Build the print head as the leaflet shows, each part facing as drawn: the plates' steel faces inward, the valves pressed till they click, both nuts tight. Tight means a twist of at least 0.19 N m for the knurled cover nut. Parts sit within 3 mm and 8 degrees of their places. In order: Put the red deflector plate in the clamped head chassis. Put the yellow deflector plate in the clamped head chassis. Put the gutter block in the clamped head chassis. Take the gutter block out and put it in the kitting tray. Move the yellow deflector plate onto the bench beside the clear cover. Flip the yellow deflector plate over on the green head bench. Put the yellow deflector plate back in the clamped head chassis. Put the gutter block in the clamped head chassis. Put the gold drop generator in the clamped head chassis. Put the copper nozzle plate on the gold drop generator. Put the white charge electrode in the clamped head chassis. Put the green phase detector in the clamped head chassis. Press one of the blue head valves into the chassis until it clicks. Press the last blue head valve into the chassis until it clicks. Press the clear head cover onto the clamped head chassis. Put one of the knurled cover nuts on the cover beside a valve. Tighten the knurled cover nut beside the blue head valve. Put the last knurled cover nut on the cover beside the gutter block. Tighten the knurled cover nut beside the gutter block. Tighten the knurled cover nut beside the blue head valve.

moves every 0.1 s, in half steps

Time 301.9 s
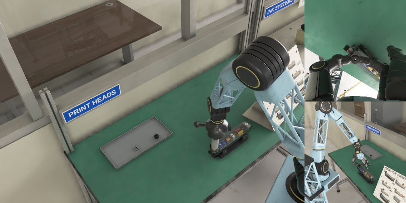C543 R550794488501600505523495597017t500479657i530598675m500519659r470598675e561628423

hold
Rt500507496i500499500m500487494
Rt500499500i500502499m500499500
Rm500500501
Rt500499500m500501500
Rt500499500
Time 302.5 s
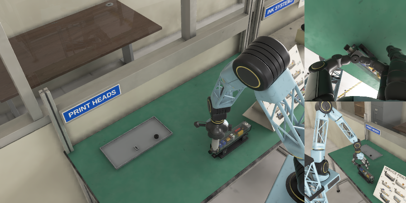C543 R550794487501600504524496597021t500477657i530598675m500522660r470598675e561628423

Rt500499500
Rt500494500i500502499m500503499r500502499
Rt500493501i500514492m500505500r500514492
Rt500495501i500516490m500505501r500520487
Ri500516490m500503501r500519487
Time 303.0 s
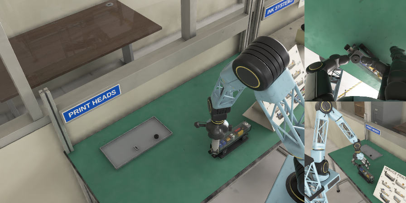C543 R550795487501600504524496597031t500472658i530608669m500526660r470609669e561628423

Ri500514490m500501500r500512491
Ri500511492r500508493
Rt500501500m500499500r500505496
Ri500503497
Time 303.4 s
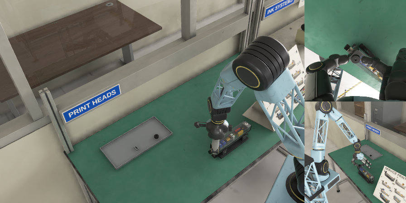C543 R550795487501600504524496597032t500471658i530623659m500527660r470622659e561628423

Ri500502498r500502498
Ri500503497
Ri500504496
hold
hold
